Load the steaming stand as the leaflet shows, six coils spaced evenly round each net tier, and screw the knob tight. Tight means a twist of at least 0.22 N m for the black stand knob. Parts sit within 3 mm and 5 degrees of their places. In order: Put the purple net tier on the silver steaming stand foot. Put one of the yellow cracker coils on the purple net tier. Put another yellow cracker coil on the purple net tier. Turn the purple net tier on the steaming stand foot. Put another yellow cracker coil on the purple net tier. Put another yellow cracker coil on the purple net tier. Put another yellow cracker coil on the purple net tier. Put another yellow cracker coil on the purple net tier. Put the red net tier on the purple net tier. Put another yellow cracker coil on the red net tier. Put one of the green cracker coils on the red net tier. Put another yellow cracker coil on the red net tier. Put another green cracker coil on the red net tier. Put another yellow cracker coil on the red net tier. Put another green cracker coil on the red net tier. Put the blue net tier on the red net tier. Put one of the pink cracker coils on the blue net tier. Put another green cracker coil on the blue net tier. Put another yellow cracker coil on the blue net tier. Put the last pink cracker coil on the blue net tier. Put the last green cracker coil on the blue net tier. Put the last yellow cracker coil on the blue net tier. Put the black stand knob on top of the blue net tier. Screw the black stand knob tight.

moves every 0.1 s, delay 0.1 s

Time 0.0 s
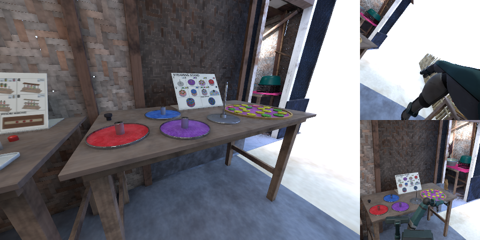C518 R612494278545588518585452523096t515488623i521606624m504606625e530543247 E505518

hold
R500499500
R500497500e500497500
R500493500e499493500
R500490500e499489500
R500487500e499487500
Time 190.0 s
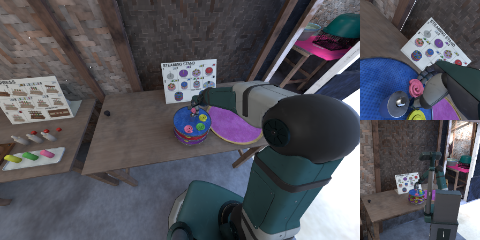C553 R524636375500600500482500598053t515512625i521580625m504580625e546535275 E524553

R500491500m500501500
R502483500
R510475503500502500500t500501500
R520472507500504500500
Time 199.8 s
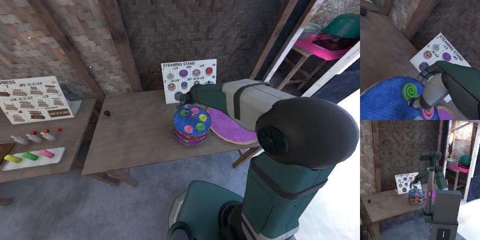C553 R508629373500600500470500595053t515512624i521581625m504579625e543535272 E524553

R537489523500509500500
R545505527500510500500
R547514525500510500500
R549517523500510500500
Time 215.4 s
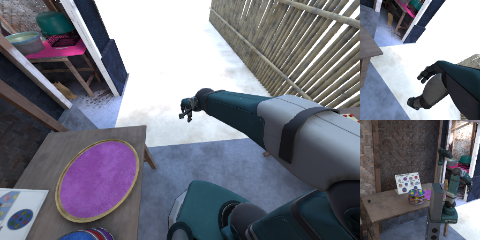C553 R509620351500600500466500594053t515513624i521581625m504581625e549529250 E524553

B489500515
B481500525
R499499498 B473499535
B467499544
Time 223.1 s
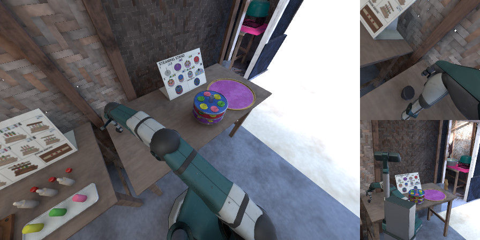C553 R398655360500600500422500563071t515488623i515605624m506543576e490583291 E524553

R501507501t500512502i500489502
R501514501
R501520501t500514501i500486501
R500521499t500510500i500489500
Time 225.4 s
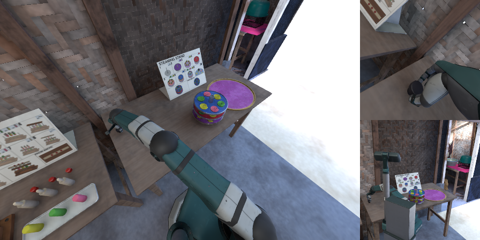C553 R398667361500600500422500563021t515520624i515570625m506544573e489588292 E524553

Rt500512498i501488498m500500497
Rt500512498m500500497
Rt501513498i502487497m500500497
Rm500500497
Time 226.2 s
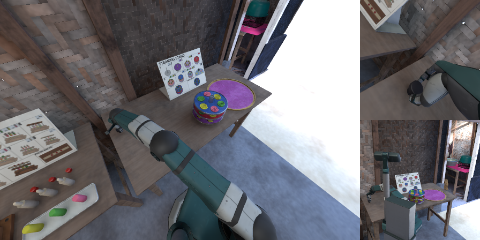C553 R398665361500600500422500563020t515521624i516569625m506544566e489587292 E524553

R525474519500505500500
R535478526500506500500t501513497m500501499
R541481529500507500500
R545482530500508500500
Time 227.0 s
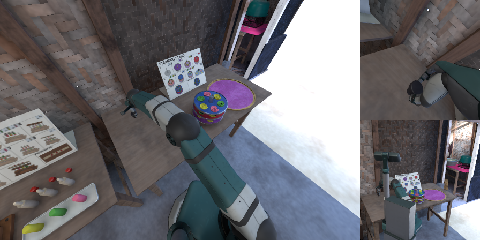C553 R427648381500600500435500576021t515521624i516569625m506545563e504570297 E524553

R551482524500508500500
R551482523500508500500
R551482521500508499500
R551481518500508499500
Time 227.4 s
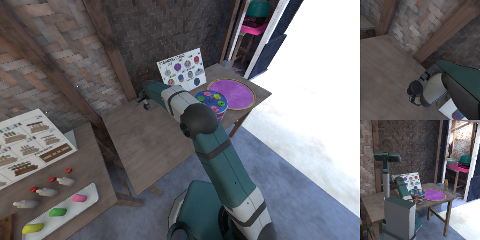C553 R448640390500600500445500583021t515521624i516569625m506545563e514562298 E524553

R551481516500508500500
R552482515500508500500
R553482514500508500500
R554481512499509500500
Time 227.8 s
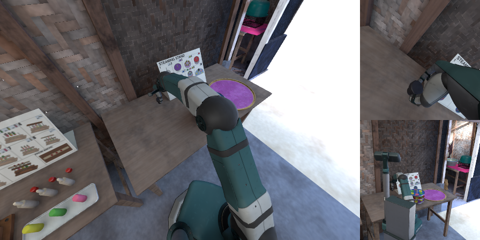C553 R469632398500600501455499589021t515521624i516569625m506545563e524555297 E524553

R554481510499509499500
R554481508500508499500
R554481506500508500500
R555481504500509500500
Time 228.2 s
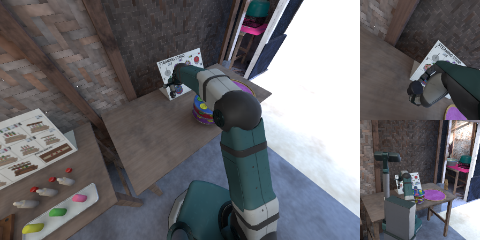C553 R492624402500600500467500594021t515521624i516569625m506545563e533550295 E524553

R555481503500509500500
R555481501500509499500
R554480499500508499500
R554480497499509499500
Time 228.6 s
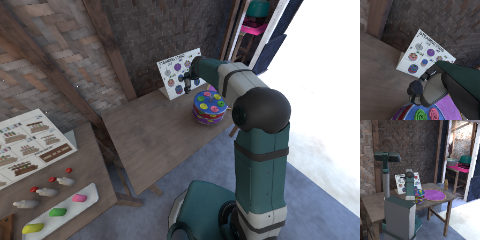C553 R515616403500600500480499598021t515521624i516569625m506545563e542544290 E524553

R554480495499509500500
R555481493500509500500
R553485491500509500500
R545500492500507500500
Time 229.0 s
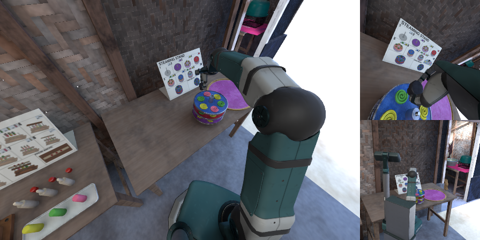C553 R537608400500600500494500600021t515521624i516569625m506545563e549540285 E524553

R534516493500505499500
R519523496500503500500
R508519499
R502511500
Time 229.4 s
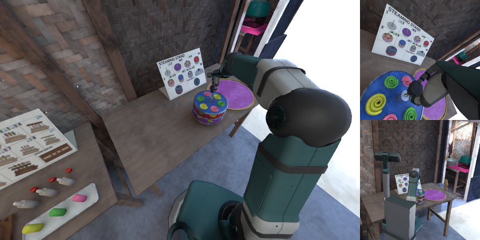C553 R551612397500600500502500600021t515521624i516569625m506545563e553539282 E524553

R501504500
hold
R501500500500500500500
R501500500t502513498
hold
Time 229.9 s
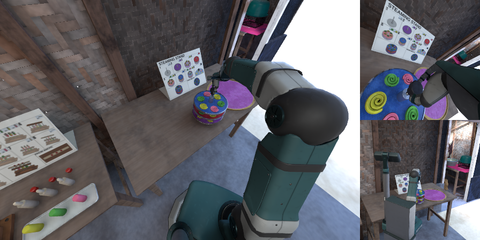C553 R552615398500600500502500600021t515521624i516569625m506545563e553539283 E524553

R500501500
R501504500
R501507500
R501506500
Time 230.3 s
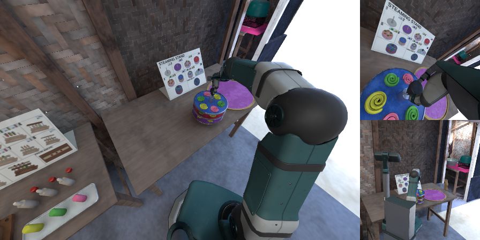C553 R552616398500600500502500600021t516521624i516569625m506545563e553539284 E524553

R500505500
R500505500
R500504500
hold
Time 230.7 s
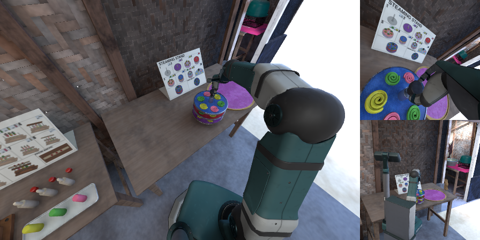C553 R552618398500600500503500600021t516521624i516569625m506545563e553540284 E524553

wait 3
Rt500504499i500496499m500500501
Rt500496500i500504500m500500502
Rt498496500i502504500m500500503
Rt492498500i508502500m500500503
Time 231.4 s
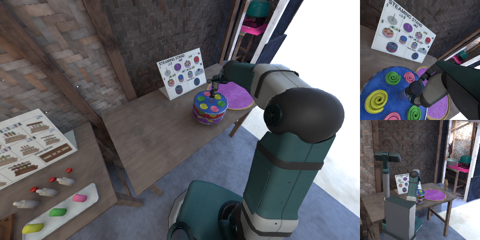C553 R552619398500600500503500600024t515518624i516571625m506545564e553540284 E524553

Rt485502500i514498500
Rt483507500i517494500m500500502
R501500500t488508500i511492500
Rt497509500i504491499
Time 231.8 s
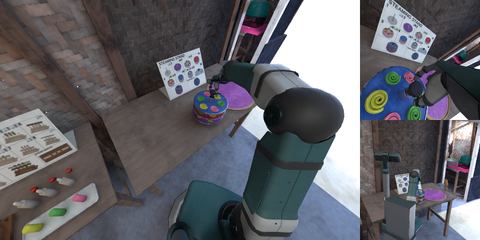C553 R552619398500600500502500600021t499521625i533569626m506545567e553540284 E524553

Rt504510500i496490499m500500501
Rt508511500i494490498
Rt508506500i494493498m500500501
Rt508505500i494493498
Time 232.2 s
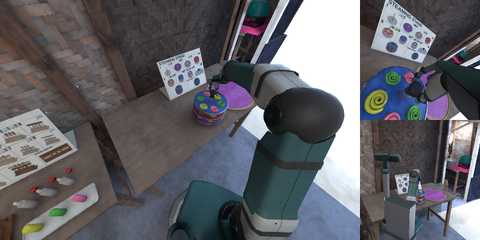C553 R552619398500600500503500600010t499528625i533562625m506545568e553540284 E524553

Rt509504500i493494498
Rt511504499i492495498m500500501
Rt512505499i491495498
Rt513506498i491494497
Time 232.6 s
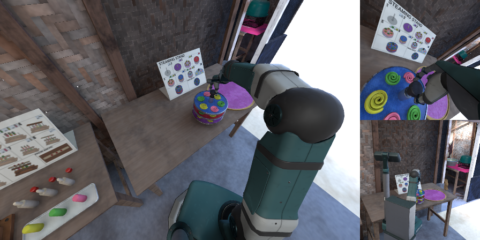C553 R552619398500600500502500600016t503524625i528566626m506545569e553540284 E524553

Rt513508498i492493497
R500500499t512509498i493492498
Rt510510498i495491498
Rt505499500i496501500
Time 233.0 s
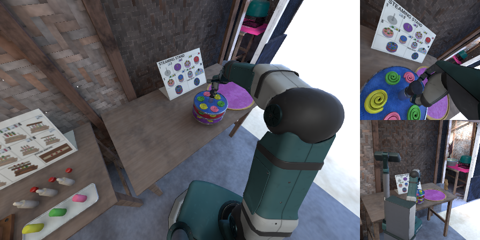C553 R552619398500600500502500600021t514521625i517569625m506545570e553540284 E524553

Rt503496500i498504500
Rt501496500
Rt495497500i505503500
Rt487501500i513499500
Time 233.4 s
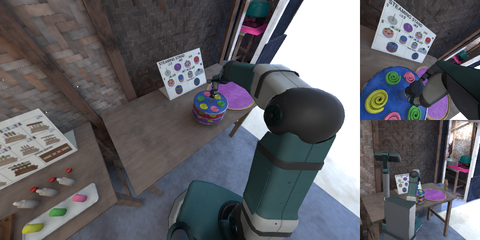C553 R552619398500600500502500600027t517517625i514573626m506545570e553540284 E524553

Rt481506500i518494500
R501500500t483508500i515492500
Rt492509500i507492500
Rt501510500i499491499
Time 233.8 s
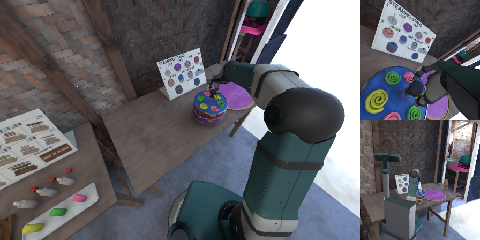C553 R553619398500600500503500600019t496522625i534567626m506545570e553540284 E524553

Rt507511500i495489498
Rt509507500i495491498
Ri494492498
Rt508504500i493493498
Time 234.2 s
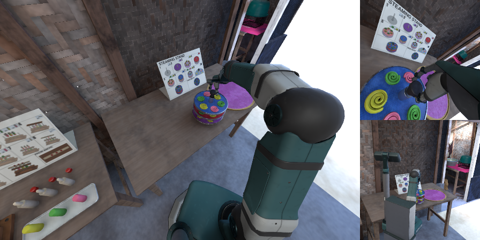C553 R553619398500600500503500600010t499528625i533563626m506545570e553540284 E524553

Rt510504499i492494497
Rt511504499i491494497
Rt513505498i491494497
Rt513506499i491493498
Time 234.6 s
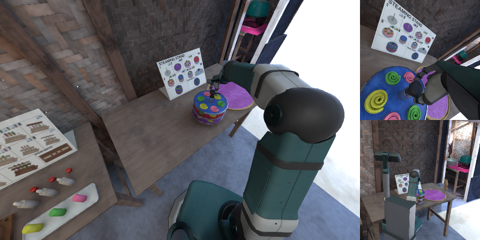C553 R552619398500600500503500600017t504524625i526567626m506545570e553540284 E524553

Rt513508498i492492498
R499499500t511509498i494491498
R499499500t506500500i496500500
Rt504497500i498502500
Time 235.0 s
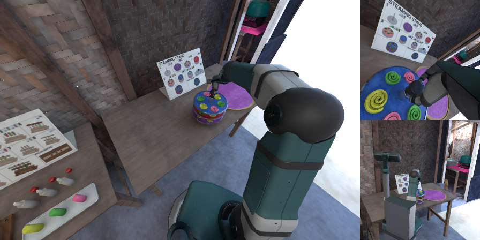C553 R552619398500600500502500600021t515520625i515569625m506545570e553540284 E524553

Rt503496500i499504500
Rt499497500i502503500
Rt490499500i510501500
Rt483504500i517496500
